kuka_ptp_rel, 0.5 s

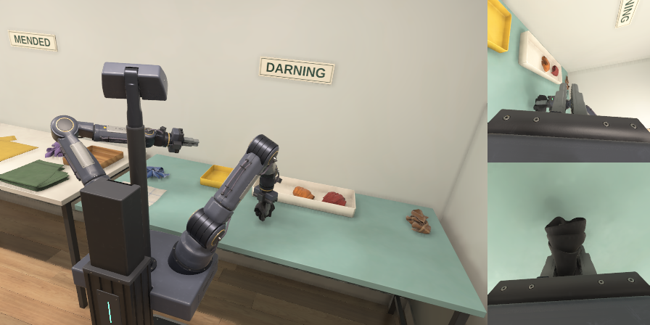R joints 17 27 4 98 -27 50 28, 475 -332 66, 6 1 -100, -42 -91 -3, 29. L joints 63 26 95 120 -159 -1 -174, 470 27 356, 63 -76 -18, -15 -34 93, 8. Torso joints 458. Base. Camera -791 -537 861, 89 23 -40, 28 -96 8

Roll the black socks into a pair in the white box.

R: PTP_REL {A1 -1.24, A2 -1.50, A3 -0.55, A4 -2.02, A5 2.05, A6 -0.33, A7 5.58}
R: GRIP(29.2)
L: GRIP(8.8)
